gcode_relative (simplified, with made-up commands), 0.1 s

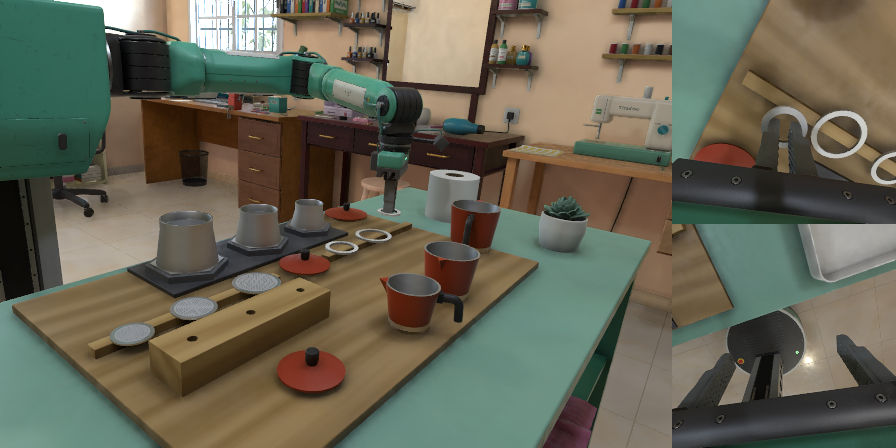R 380 -196 267, 1 0 -100, 0 -100 0, 110. L 467 599 69, 0 0 -100, 53 -85 0, 10. Base. Camera 1099 -144 337, -69 65 -31, 67 74 6

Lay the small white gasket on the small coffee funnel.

T2 G91 G1 X-10.0 Y-17.5 Z6.7 A0.0 B0.0 C0.0 S13.0
